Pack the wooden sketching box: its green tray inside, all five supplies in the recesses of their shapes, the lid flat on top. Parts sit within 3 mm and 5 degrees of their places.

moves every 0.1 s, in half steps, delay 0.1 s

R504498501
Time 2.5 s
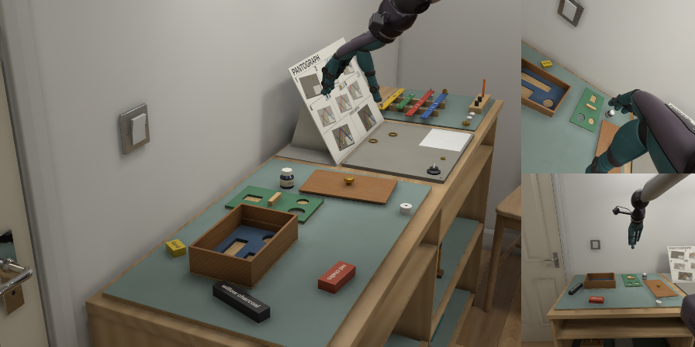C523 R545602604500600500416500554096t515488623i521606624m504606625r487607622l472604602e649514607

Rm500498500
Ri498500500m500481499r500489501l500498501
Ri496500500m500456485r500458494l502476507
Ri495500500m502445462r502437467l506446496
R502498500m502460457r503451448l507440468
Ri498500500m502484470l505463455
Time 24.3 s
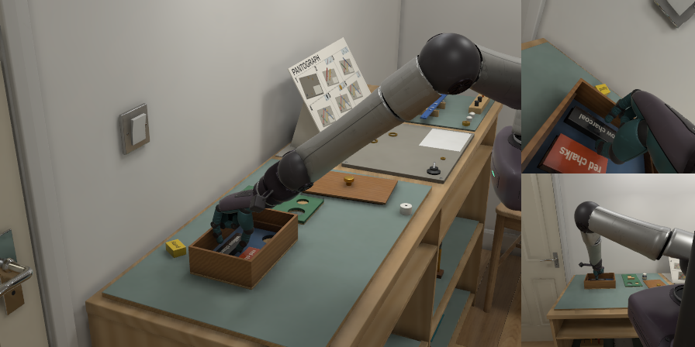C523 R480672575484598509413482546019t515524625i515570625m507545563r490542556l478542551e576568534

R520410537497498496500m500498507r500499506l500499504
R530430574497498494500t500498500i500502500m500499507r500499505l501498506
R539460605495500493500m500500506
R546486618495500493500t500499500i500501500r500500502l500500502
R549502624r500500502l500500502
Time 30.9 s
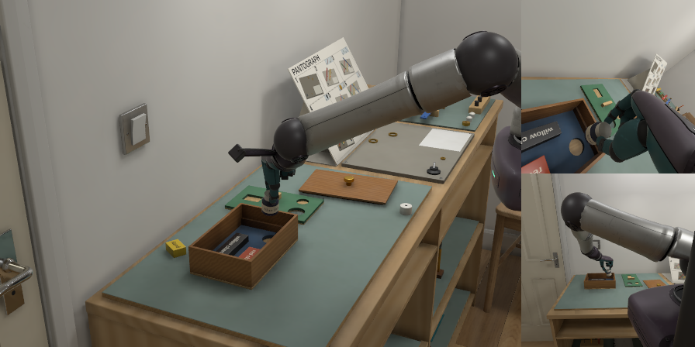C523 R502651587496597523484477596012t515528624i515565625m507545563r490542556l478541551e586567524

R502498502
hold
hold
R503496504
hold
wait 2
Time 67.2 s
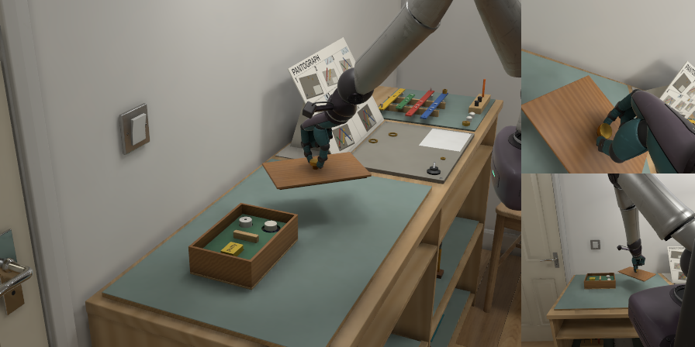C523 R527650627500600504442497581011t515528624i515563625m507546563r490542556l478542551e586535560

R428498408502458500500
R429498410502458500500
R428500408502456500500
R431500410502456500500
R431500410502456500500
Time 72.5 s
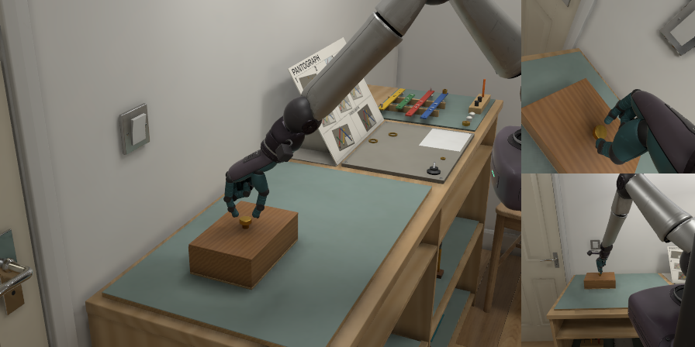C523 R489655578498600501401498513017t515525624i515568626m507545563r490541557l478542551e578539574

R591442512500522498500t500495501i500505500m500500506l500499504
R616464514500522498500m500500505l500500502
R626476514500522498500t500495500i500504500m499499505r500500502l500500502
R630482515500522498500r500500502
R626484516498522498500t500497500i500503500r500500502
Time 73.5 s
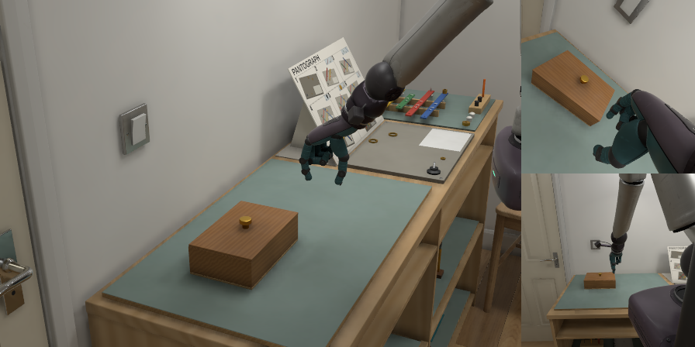C523 R530640582500600500408500540031t515515624i515579626m506543574r490540566l479540559e611521557

hold
R502500502
hold
hold
hold
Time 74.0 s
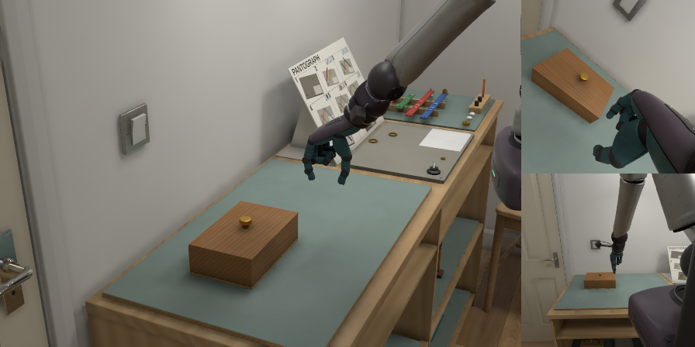C523 R531640582501600500408501540031t515515624i515579626m506543574r490540566l479539559e611521557

R502500502
hold
hold
hold
hold
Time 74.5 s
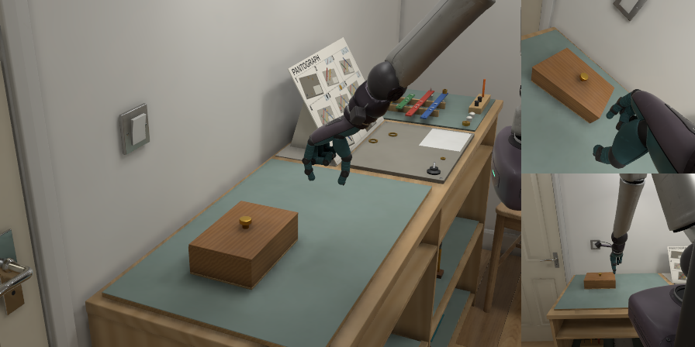C523 R531640582501600500408501540031t515515624i515579626m506543574r490540566l479539559e611521557

done
